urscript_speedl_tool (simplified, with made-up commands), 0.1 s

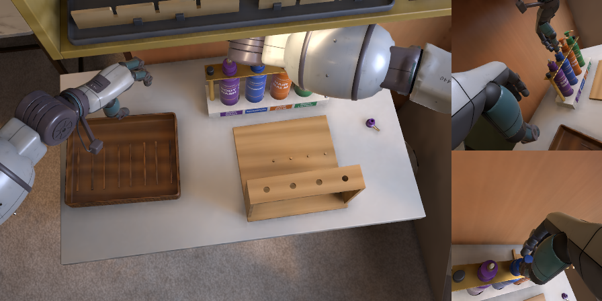R 76 936 592, 0 100 1, 43 -1 90, 15, tips 21 40 152, 31 74 154, 6 76 154. L -220 926 469, 18 95 26, -54 31 -78, 67, tips 22 -14 153, 30 -102 155, 6 -102 154. Base. Camera 1195, 0 94 34, 100 0 0

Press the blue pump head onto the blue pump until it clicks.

right: speedl(in_tool([0.000, 0.000, 0.000, 0.00, 0.00, 0.00]), a=5)
right: rq_move(220)
right: set_thumb([-0.003, -0.010, 0.000])
right: set_index([0.001, 0.012, 0.002])
right: set_middle([0.000, 0.000, 0.000])
left: speedl(in_tool([0.000, 0.000, 0.000, 0.00, 0.00, 0.00]), a=5)
left: rq_move(111)
left: set_thumb([0.000, 0.000, 0.000])
left: set_index([0.000, 0.000, 0.000])
left: set_middle([0.000, 0.000, 0.000])
set_base([0.000, 0.000, 0.00])
